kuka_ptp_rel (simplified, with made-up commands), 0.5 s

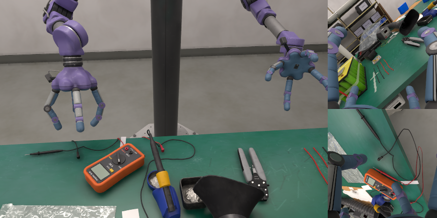R joints -1 38 109 57 -94 -55, 576 -450 105, 45 -9 -89, -5 99 -13, 87, tips 0 -59 179, 146 0 158, 0 47 179, -146 0 157. L joints -14 31 98 132 -27 7, 626 316 156, 89 -46 -7, -45 -88 13, 195, tips 0 110 179, 110 0 179, 0 -110 179, -110 0 179. Camera 1329 -363 723, -76 20 -62, 25 97 0

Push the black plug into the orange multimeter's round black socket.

R: PTP_REL {A1 6.21, A2 -3.19, A3 -8.04, A4 4.34, A5 -5.33, A6 -2.83}
R: GRIP(41.0)
R: SET_thumb({thumb_x 0.0, thumb_y 21.0, thumb_z -0.6})
R: SET_middle({middle_x 0.0, middle_y -18.8, middle_z -0.4})
